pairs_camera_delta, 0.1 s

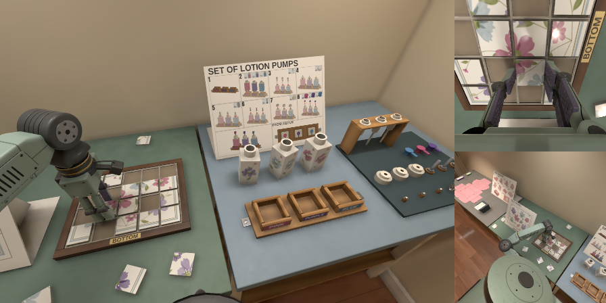R -318 140 546, 0 74 68, 24 66 -71, 47. Base. Camera 512, 0 -74 -68

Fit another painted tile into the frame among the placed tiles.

position x=+0 y=+3 z=+2 rotation rx=+0.0 ry=+0.0 rz=+0.0 grip=-4 | base forward=+0 left=+0 turn_left=+0.0
